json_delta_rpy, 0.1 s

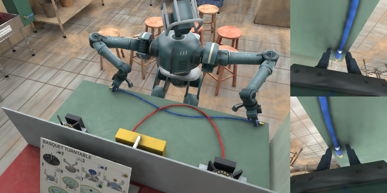R 290 -351 16, 0 -46 -89, 100 0 0, 40. L 283 542 17, -1 45 -89, -100 -2 1, 40. Base. Camera 1233 281 1033, -65 -28 -71, -36 93 -4

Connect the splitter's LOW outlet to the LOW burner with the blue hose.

{"right": {"grip": 0.02}, "left": {"grip": 0.02}}
